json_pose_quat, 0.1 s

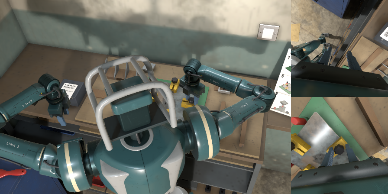R 397 -300 102, 1 0 -100, -85 -53 0, 38. L 366 265 221, 0 0 -100, 96 -27 0, 48. Base. Camera -535 24 1280, 65 -8 -76, -22 -97 -9
{"right": {"position": [0.397, -0.300, 0.102], "rotation": [0.001, 0.874, -0.486, 0.004], "gripper": 0.038}, "left": {"position": [0.366, 0.265, 0.221], "rotation": [0.000, 0.798, 0.603, -0.002], "gripper": 0.048}, "base": [0.000, 0.000, 0.000]}

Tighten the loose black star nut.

{"right": {"rotation": [0.000, 0.964, -0.265, 0.004]}, "left": {"position": [0.365, 0.265, 0.221]}}
